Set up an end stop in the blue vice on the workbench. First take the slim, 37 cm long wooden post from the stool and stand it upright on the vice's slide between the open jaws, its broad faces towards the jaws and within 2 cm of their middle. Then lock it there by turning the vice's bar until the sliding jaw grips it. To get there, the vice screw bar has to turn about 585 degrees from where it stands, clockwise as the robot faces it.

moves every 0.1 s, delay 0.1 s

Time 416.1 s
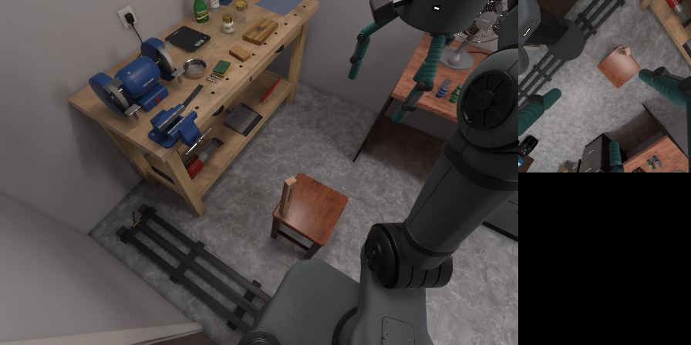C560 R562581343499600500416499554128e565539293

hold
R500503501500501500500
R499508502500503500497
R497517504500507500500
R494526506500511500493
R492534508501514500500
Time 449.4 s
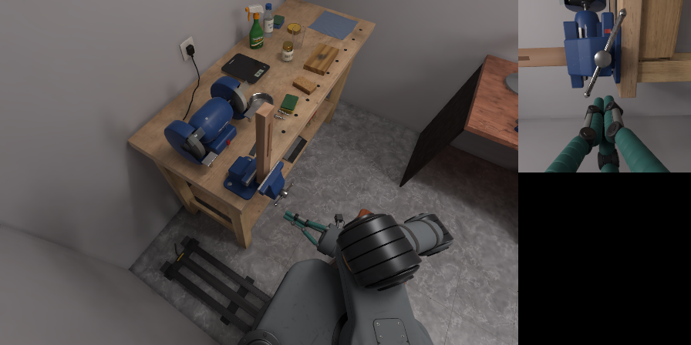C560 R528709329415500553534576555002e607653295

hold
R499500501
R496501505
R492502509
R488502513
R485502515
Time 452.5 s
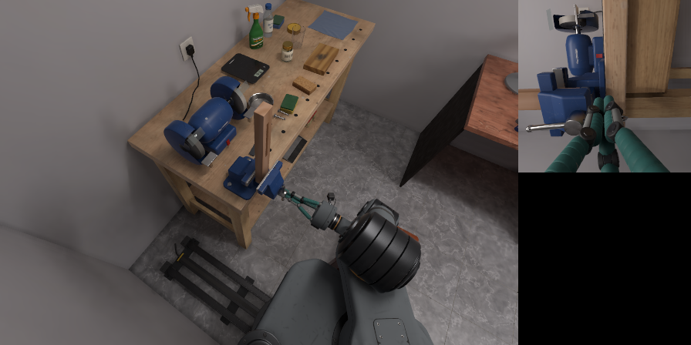C560 R526722354416499554534577555002e585664309

R479496471
R481487474
R484480477e511486500
R487474482e512482501
R489469485e513480504
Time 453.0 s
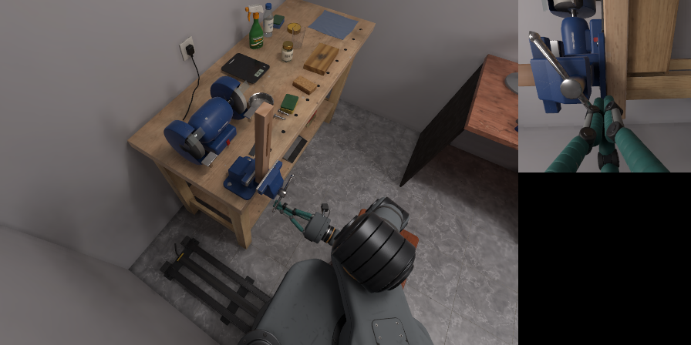C560 R518717341416501554536577553002e591657309

R493467492e510477507
R499468499e510477509
R503469506e508475512
R508472513
R512477519
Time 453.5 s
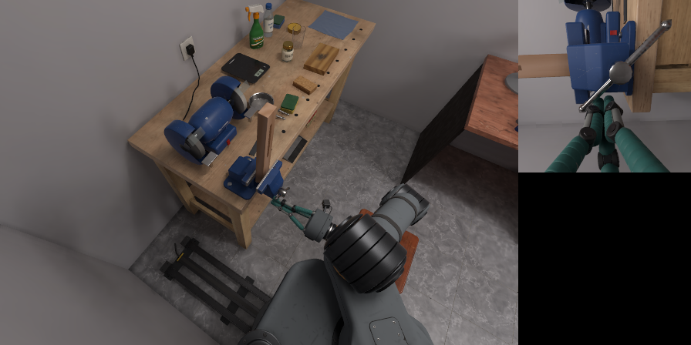C560 R517700341415501553535577554002e596642315

R514483522
R516492525
R518498528
R519506530
R518514529
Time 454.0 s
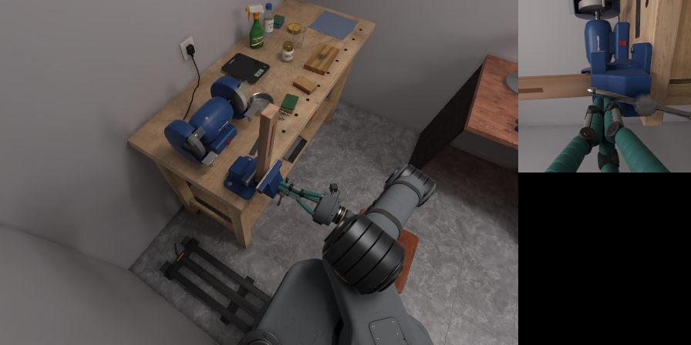C560 R525695354414500551533577555002e595637322

R516520525
R513526520
R510530514
R505532507
R500532500
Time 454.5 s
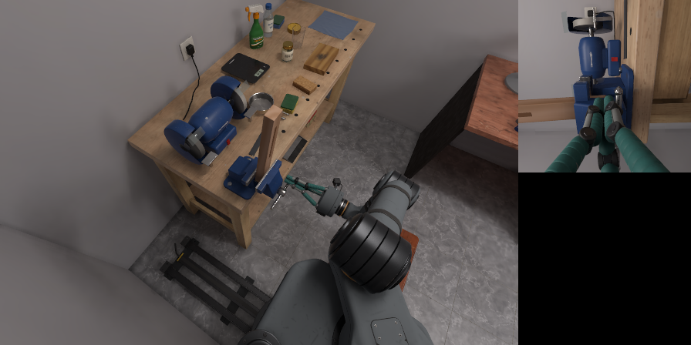C560 R530706363414498552532576556002e590651320

R496532494
R491530488
R488526483
R485518479
R484511477
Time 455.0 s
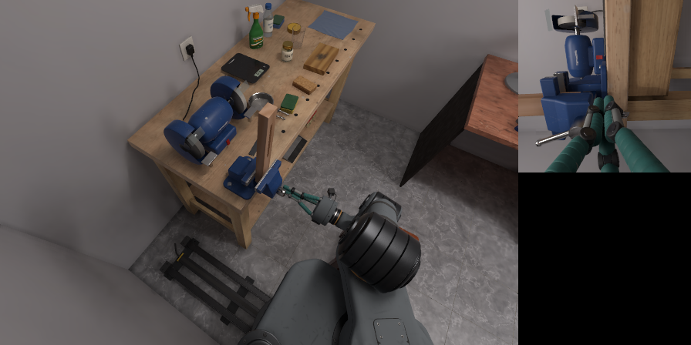C560 R527721357415499553534576555002e585663312

R485505479
R486501481
R489499485
R492498489
R495498494
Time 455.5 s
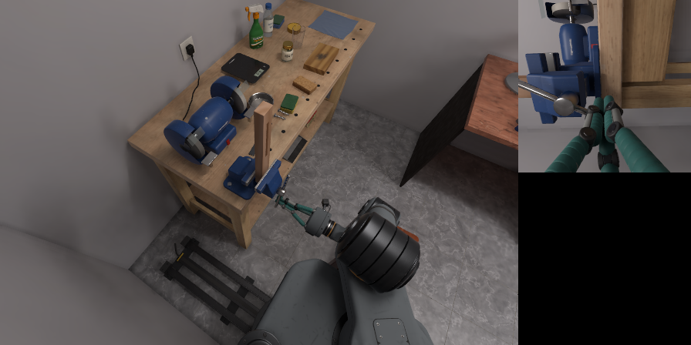C560 R521722349416500554535576554002e585663310

hold
R499500499
hold
R499500499
R498500498
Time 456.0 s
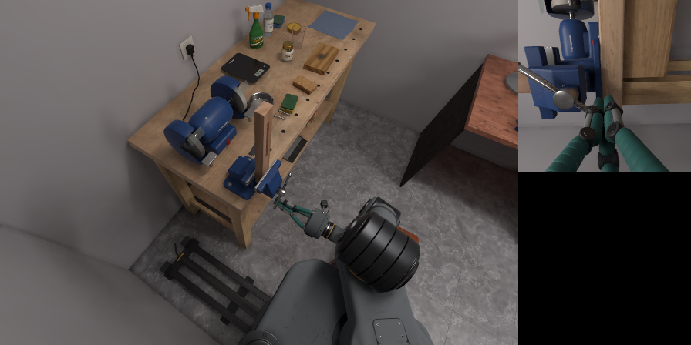C560 R520722348415500553534576555002e585663310

R497499496
R496498495
R496497495
R497497495
R497497495
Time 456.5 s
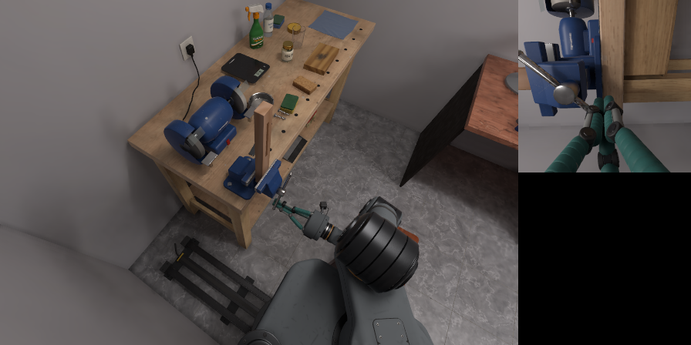C560 R519721346415500553535576555002e586662311

R497497495
R496496495
R496496494500499501500
R496495494
R496495494
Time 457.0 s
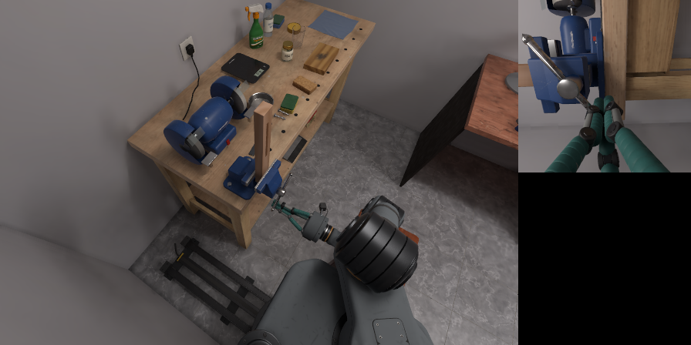C560 R518719344415500553534577554002e587661311

R496495494
R495494493
R495492493
R499500498500500500500
R499501498501499501500
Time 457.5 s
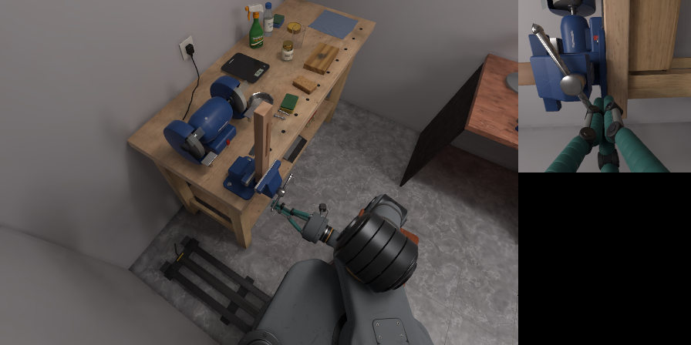C560 R517718342416501554535577553002e589660310

hold
R500500500
hold
hold
R501501500
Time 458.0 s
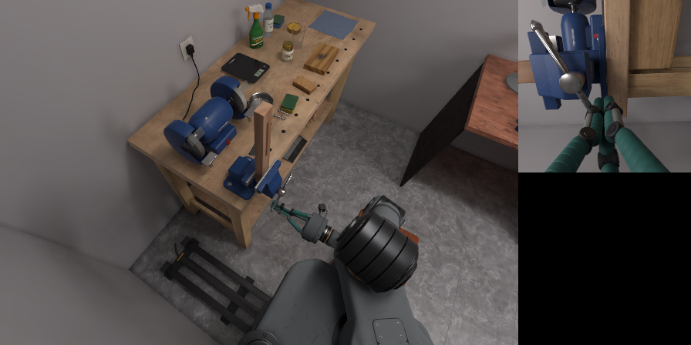C560 R517719343415500553534577554002e588661311

R504502500
R510503498
R515503494500500500510
R520502489500500500507
R523501486500500500524
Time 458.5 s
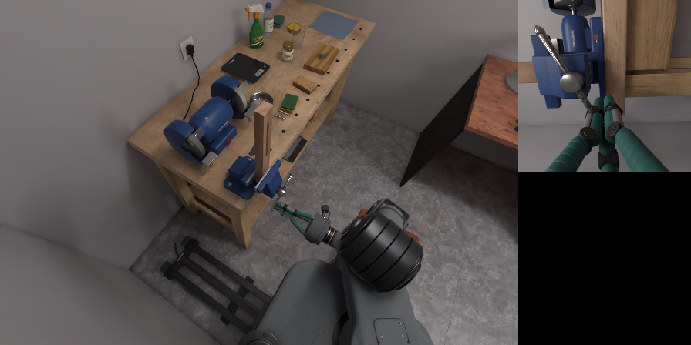C560 R522720341415499553534577554004e594662307

R524500485
R523500486500499500537
R522500486
R521500486500499499540
R521500486500500500534
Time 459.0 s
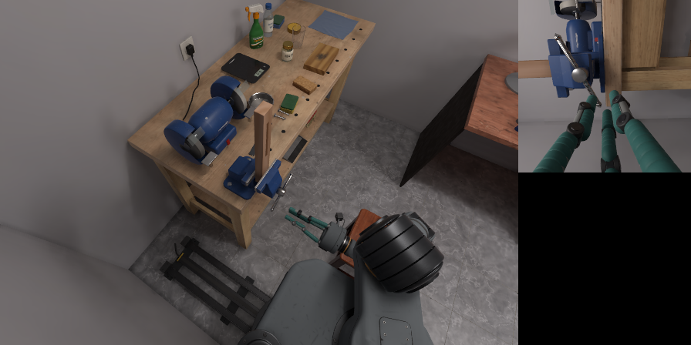C560 R535720333415499553534577555034e607662297

R520500487500500500532
R515500491
R509500495500499500500
R504500497
hold
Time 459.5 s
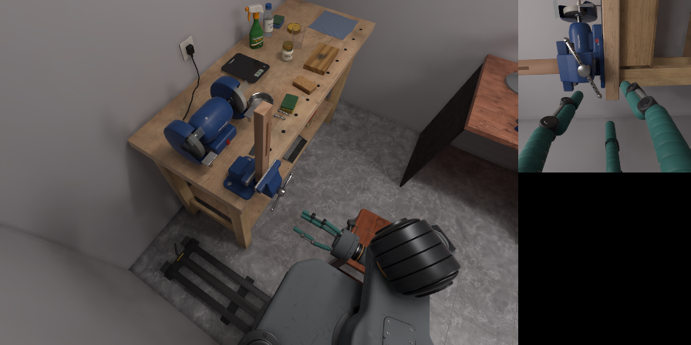C560 R543720328415500553534577555070e613662291

hold
hold
hold
hold
hold
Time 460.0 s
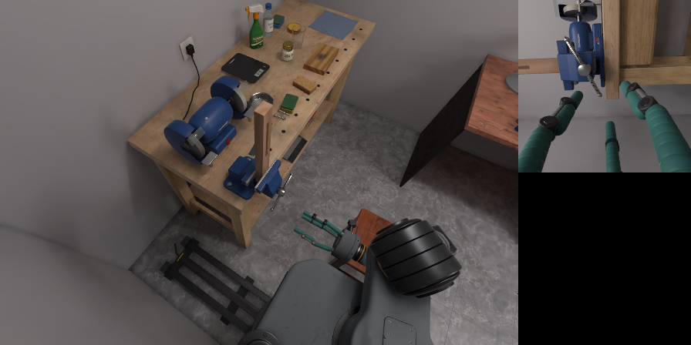C560 R543720328415500553534577555070e614662291

hold
hold
hold
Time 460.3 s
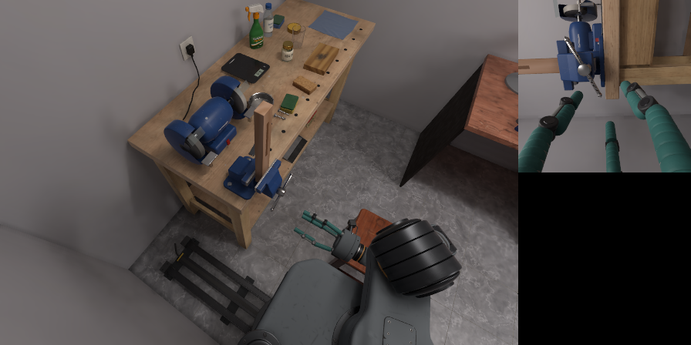C560 R543720328415500553534577555070e614662291

hold
hold
hold
hold
hold
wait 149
done
